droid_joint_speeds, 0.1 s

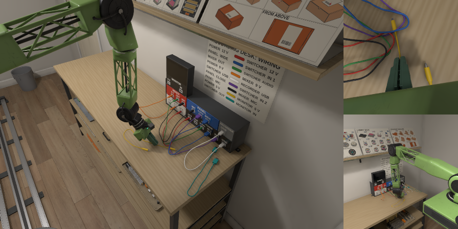R joints -2 76 110 54 -40 7, 819 -104 823, 32 -51 -80, -85 -53 0, 1. Torso joints 971. Base. Camera 400 -742 1676, 48 59 -65, 78 -62 1

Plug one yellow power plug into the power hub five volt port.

[-0.12, -0.04, 0.13, 0.03, -0.05, 0.12, 1.00, 0.000, 0.000, 0.000, 0.00]
